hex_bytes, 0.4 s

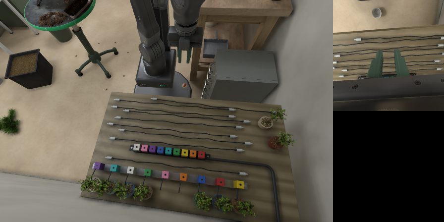R 34 501 439, -1 99 -10, 99 0 -12, 20. Base. Camera 740, -6 91 41, 100 7 0

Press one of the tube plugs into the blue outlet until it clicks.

80F7F8896800800800D18800800800
